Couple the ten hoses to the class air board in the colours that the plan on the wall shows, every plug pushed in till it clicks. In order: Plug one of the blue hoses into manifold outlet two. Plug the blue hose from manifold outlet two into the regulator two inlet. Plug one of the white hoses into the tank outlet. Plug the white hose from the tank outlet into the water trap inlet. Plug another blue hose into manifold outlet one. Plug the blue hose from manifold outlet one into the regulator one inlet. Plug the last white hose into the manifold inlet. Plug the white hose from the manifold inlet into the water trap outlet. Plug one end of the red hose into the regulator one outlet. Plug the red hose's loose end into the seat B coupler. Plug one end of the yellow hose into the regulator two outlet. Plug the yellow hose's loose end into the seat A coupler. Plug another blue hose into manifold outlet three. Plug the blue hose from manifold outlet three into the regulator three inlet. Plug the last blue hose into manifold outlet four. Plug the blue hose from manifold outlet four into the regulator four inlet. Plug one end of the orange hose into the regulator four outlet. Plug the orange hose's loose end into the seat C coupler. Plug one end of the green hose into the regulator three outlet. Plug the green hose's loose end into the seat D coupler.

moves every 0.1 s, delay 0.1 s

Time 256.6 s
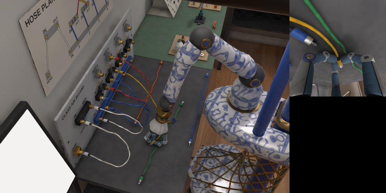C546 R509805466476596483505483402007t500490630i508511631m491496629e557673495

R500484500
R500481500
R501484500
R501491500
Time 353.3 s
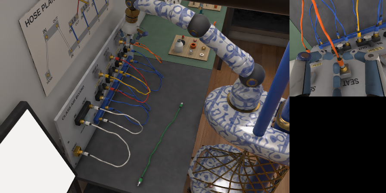C546 R480732568485599506409489461029t500478633i520511633m480510632e558675520

R515485494m498506502e510486489
R522485493m502499501e515480486
R530482490500503500500m504495500
R538479488501508500500m504494499
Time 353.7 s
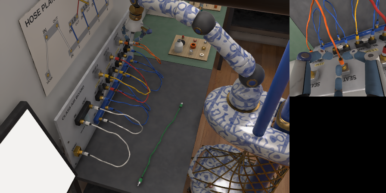C546 R487726566485599506409489461031t500478633i519511632m477516634e565666514

R547482483501519500500m503496499
R553490478501530500500
R554506474502536500500
R550522472502538500500
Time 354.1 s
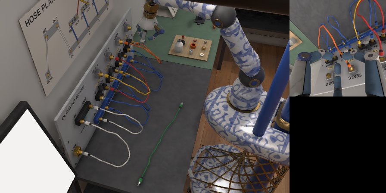C546 R507721558486598512401487491028t500478633i519511632m481511633e585652503

R543535473502538500500
R538542473502538499500
R535545473502538499500
R534546473502538499500
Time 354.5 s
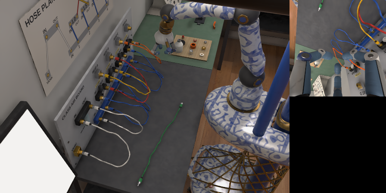C546 R524736546494598520411486543027t500478633i518511632m481511633e596648498

R535546474502538499500e497502484
R535545474502538498500
R535545474502538498500
R534545475502538498500
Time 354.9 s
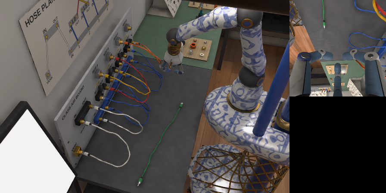C546 R539756535508597523447485583027t500478633i518511632m481511633e593649491

R533547476502538498500
R529548478501536498500
R520551482500528498500
R511551488500519499500
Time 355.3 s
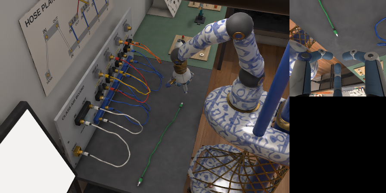C546 R552776525522596518495483598027t500478633i518511632m481511633e580657481

R500546495500509500500
R492539499499503501500
R488530502
R489522503
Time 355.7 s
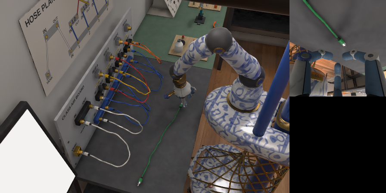C546 R552795523525596515508483598027t500478633i518511632m481511633e564669480

R493512502
hold
hold
hold
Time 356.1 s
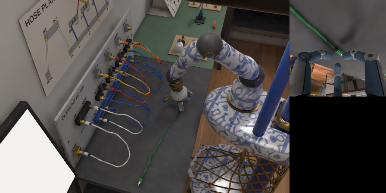C546 R549800524525596515507483598027t500478633i518511632m481511633e562671481

hold
hold
R499499500
hold
hold
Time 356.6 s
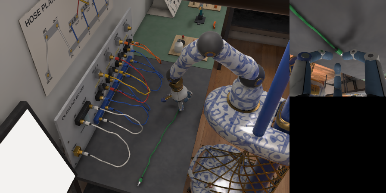C546 R549800523524596514507483598027t500478633i518511632m481511633e562671481

hold
R500501500500499500500
R499503500500496500500
R499505500500495500500
R500506500500494500500
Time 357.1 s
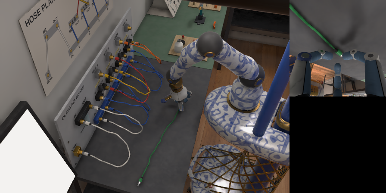C546 R548801523524596515503483599027t500478633i518511632m481511633e561671481

R500506500500494500500
R500505499500494500500
R499505499
R500505500
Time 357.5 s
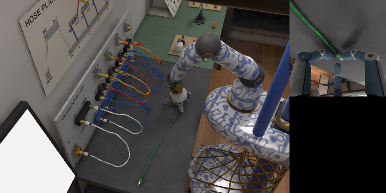C546 R548803523523596517496483598027t500478633i518511632m481511633e560673481

R500505501
R500504500
R500504500
R500504500
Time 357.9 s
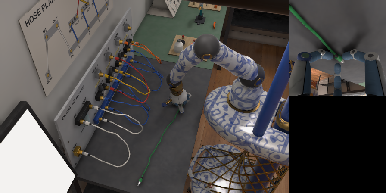C546 R548805523523596517496483598027t500478633i518511632m481511633e559674482

R500505500
R500500500
hold
hold
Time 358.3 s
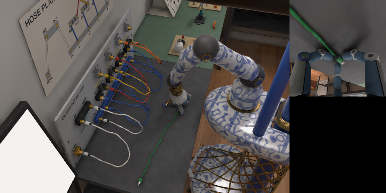C546 R548806523523596517496483599027t500479632i518511632m481511633e558674482

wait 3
R501500501500499499500t500500501i499499500m502499500
R502501501501498499500t500504500i496498500m505497500
R501502501
R501502500t500504500i496498500m505497500
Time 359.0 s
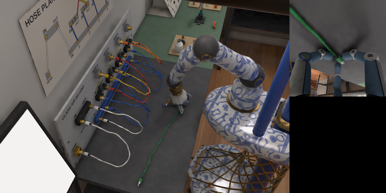C546 R549806523523596518494483598022t500481632i517510632m484509633e558675481

R500502500t500503501i496497500m505497500
Ri500499500m505497499
Rt500498501m501500499
Rt500504497i491494494m510495493
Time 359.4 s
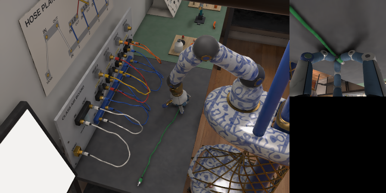C546 R549806523523596518494483598015t500485632i514509633m487506634e558675481

Rt500510493i483490487m517491486
R500500500t500515490i478487481m522488480
R500497500m522491481
R500493500t500509495i484488488m516498489
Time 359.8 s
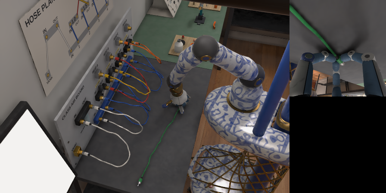C546 R549806523523596518494483598008t500489629i510510630m491497629e558675481

R500488500t500507497i488488491m513501493
R500485500
R500482500t500507496i488487490m513501492
R501482500
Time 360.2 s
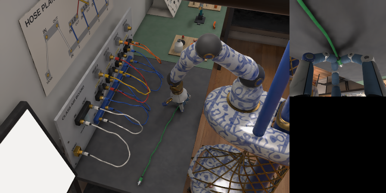C546 R549801523523596518494483598007t500489630i509511631m491497629e562670480

R500488500500500500500
R500496500
hold
hold
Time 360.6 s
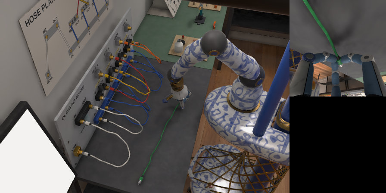C546 R549797523523596518494483598007t500489630i509511631m491497629e565668480

R500489500
R499476501
R495466504
R488461508500498500500t500508494i486486487m515500489
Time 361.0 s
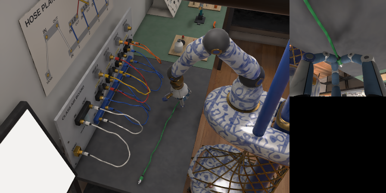C546 R548790524523596518494483598007t500489630i509511631m491497629e571664480

R480458518501492501500t500510493i484485485m517499487
R477457528501486502500t500511492i482484483m519498485
R484455536501480503500
R494453541501476504500i483484483
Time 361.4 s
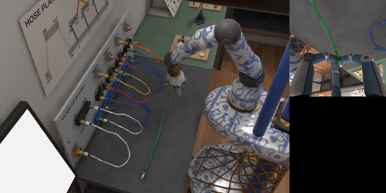C546 R540773533517596521481482596007t500489629i508511631m491497629e580656486

R503452544502474505500
R507452544501474505500
R508453544501475504500
R508452545500475504500
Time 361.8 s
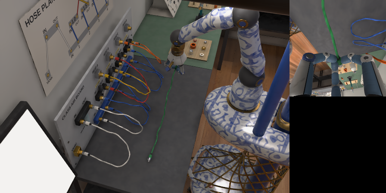C546 R542752551501597526449479583007t500489629i508512631m491496629e601647500

R509452545500474505500
R509453544499474505500
R508453544499475504500
R503454543498475503500
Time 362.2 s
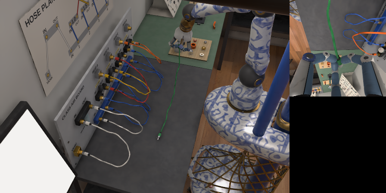C546 R546733569485596522424475559007t500489629i508512631m491496629e615645508

R487460537498475503500
R467470528498475504500e435511496
R450491511497474504500i484482483e435516503
R442509495496474504500e446519510
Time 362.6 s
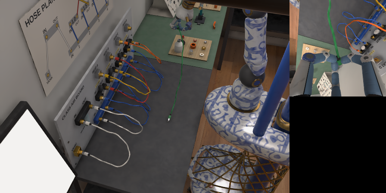C546 R538717582474596511409472529007t500489629i508512631m491496629e594649507

R440519485496474504500e455520513
R440522482496475504500
R442527483495475503500
R446533485495475502500
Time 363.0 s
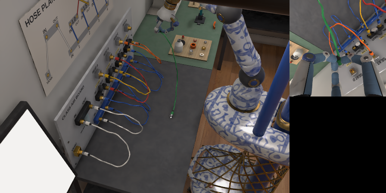C546 R516723577470595497405470500007t500489629i508512631m491496629e580655512

R453543488495478502500
R462552492496482502500
R474555497497489502500e473529514
R483554500t500513492i482482483m520497485e478525509
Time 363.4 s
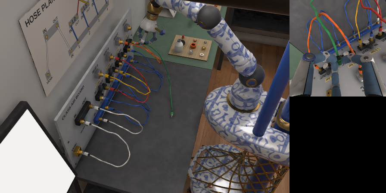C546 R495743572472594480411467469007t500489629i508512631m491496629e562671523

R486547502
R484539504
R482526505t500513491i482482481m521497484
R482515505
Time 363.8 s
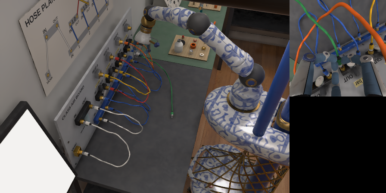C546 R489760574472594479411466468007t500490630i507512632m491496629e555681527

R489507503t500512492i484482483m520497486
R496503501t500510493i486483485m518498488
Rt500509495i488484488m516500491
Rt500509494m516500490
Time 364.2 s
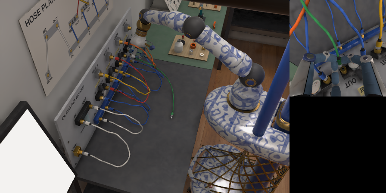C546 R484763575471594479411466469007t500490630i507512632m491496630e554684528

hold
hold
R499499500500497500500
R498499500500494501500
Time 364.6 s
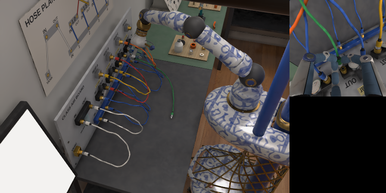C546 R484763575471593479412466468007t500489631i507512632m491496630e554684528

R497499501501492501500
R497499501501491501500
R496500500500493500500
R496500501
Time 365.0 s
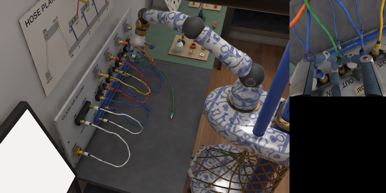C546 R483763575473593477416465458007t500489631i507512632m491496630e553686531

R495500501
R495500501
R494500502
R493499503500500501500
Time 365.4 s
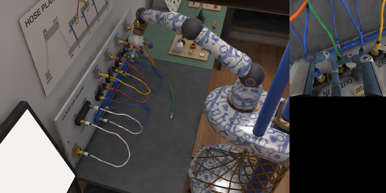C546 R482763576474594476417466457007t500489631i507512632m491496630e552689532

R491500502t500511493i485485485m517499488
R490500502t500513491i483484483m519498486
R489500502t500515490i481484480m520498484
R488500503i481483480m521497483
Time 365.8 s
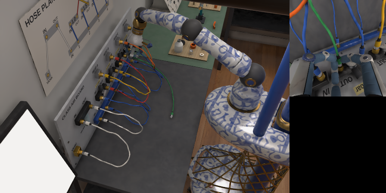C546 R480762576473593476417465457007t500488631i508511632m492495630e552691534

R491501502
hold
R494500500
R498500498
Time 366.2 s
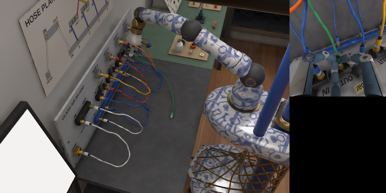C546 R479763577473593476417465457007t500488631i508510632m492495630e552692534

R501500498
R502500497
hold
hold
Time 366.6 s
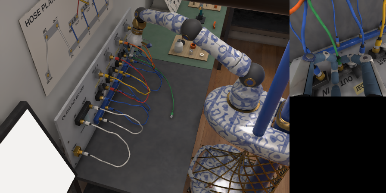C546 R480763576473593476417465457007t500489631i507511632m491495630e552689533

Rt500513491i482485483m518495484
Rt500506496i492492493m509498494
Rt500499500i500499500m501500500
R502500499t500499500i501500500m500501500
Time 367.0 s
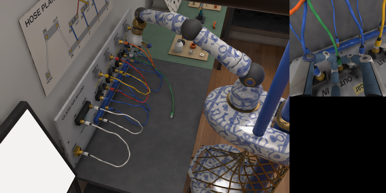C546 R480763576473593476417465457008t500488631i506512632m491495631e552690533

R504499498t500499500i502501500m499501500
R506497497t500498499i502500499m499502499
R509493497t500496499i504501499m499502499
R510487498t500491500i509501500m490510500e504489492
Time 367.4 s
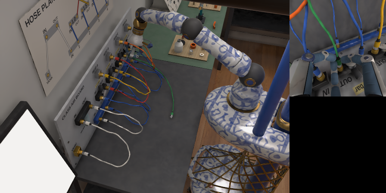C546 R481762576473593476417465457012t500486631i508513632m488495631e553688532

R512482501t500494501i509500501m490512501
R514477506i507498501m494512502
R520470510500499499500t500499501m499507501
R526464512501496499500m501504501
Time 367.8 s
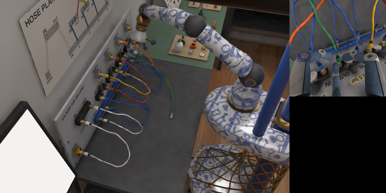C546 R487754576473593476417465457026t500479632i517512633m480508632e557681530

R537462509503490500500
R547467505504484500500
R555487494505480500500
R557509484506478501500e528467478
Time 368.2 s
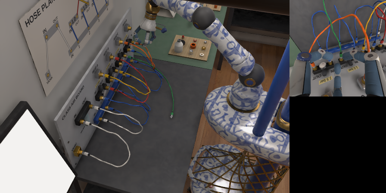C546 R504740579476594477425467442027t500479632i518511633m481510632e568668527

R555525475506478501500e527471476
R553532472506478501500e526476481
R551536472505477501500
R550536472505477502500
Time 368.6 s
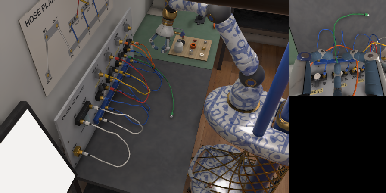C546 R526751569480595478448471420027t500479632i518511633m481511632e579657519

R550535472505478502500
R548535469505478503500
R540535462505478503500
R528533454504478503500
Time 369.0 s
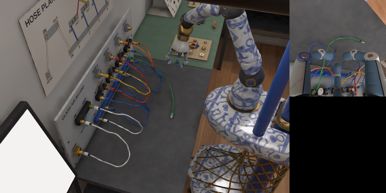C546 R546766556481596479478475406027t500479632i518511633m481511632e590652517

R509527446504478504500
R491521442503479505500e499498486
R478516441503479505500e491501485
R472515443502480505500e487504489
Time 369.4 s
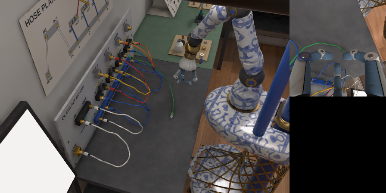C546 R547777534482596479510481402027t500479632i518511633m481511633e590650512

R472520448501486504500e481508499
R476527457500492502500e476513510
R483533470e474517525
R489535482e475522537
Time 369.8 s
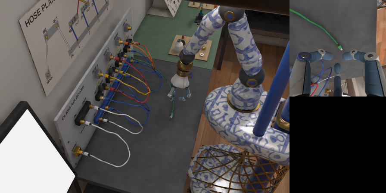C546 R537787513483596478529484406027t500479632i518511633m481511633e580656515

R494530492e480522540
R497524498
R498513500
R499504500499500501500
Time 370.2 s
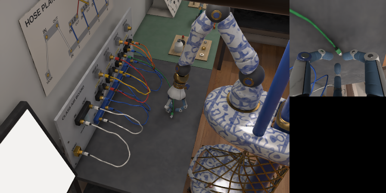C546 R535798510482596478529483406027t500479632i518511633m481511633e574662525

hold
R500500501
hold
R499502500500502500500
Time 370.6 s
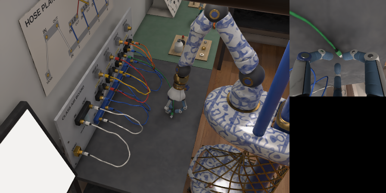C546 R534799510482596477529483406027t500479632i518511633m481511633e574663528

R499504499500503500500
R499505499500504500500
R499505500500504500500
R500505499500503500500
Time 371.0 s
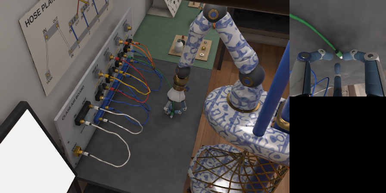C546 R534801510481596478525483405027t500479632i518511633m481511633e573665530

R499506499500503501500
R499505499
R500505500
R500505500
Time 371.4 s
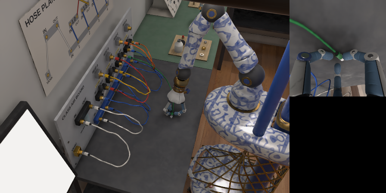C546 R533803510479595479521483404027t500479632i518511633m481511633e572667534

R500504500
R500504500
R500504500
R500505500
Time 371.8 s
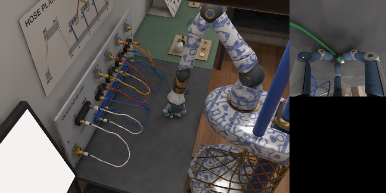C546 R534806510479595479522483404027t500479632i518511633m481511633e571670537

R500499500
Rt500499502
hold
hold
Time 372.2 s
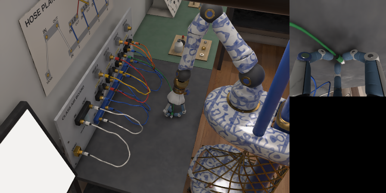C546 R533805510479595479522483404027t500479632i518511633m481511633e571670537

R500500500
hold
Rt500502500i498498500m503499500
R501501500t500505500i496497500m504498500
R501502500500500499500m504498500
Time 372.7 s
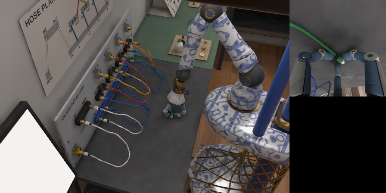C546 R534806510479595479521483404023t500481632i517510633m483510633e572670537

R501502499t500504500i496497500m504498500
R500502499t500503501i496497500m504498500
Rt500498501i500499500m501500500
Rt500504497i491495494m509495494
